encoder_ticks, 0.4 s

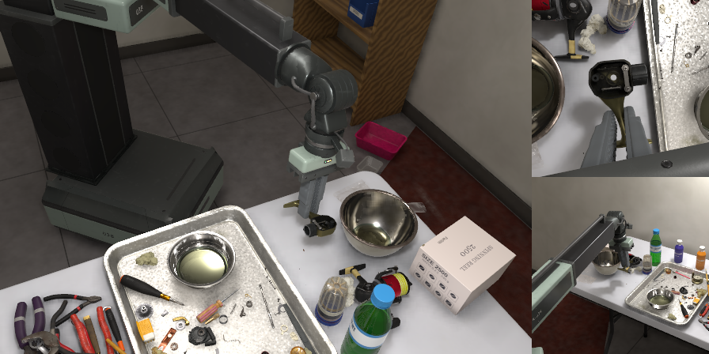R joints 33 333 -8 -84 5, 764 -514 128, 1 -17 -99, -61 -78 13, 12. Torso joints 621. Camera 837 -1148 828, -18 69 -70, 95 31 6
2428,333,1958,1090,2099,12,621

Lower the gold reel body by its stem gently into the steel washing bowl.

2379,353,1998,1157,2140,0,621
